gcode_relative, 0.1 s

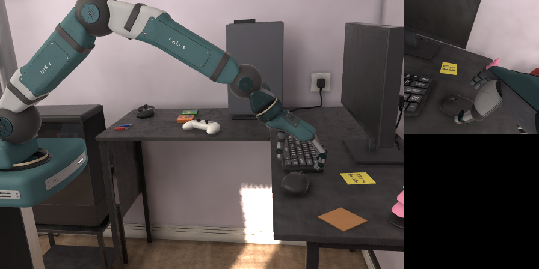R 745 74 834, 6 31 -95, 93 -35 -5, 78, tips 15 0 125, 21 93 126, 4 93 125. Camera 667 -804 1175, -17 94 -30, 99 16 -5

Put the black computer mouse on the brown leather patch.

G91 G1 X-0.5 Y0.7 Z0.5 A0.0 B0.0 C0.0 S79.3
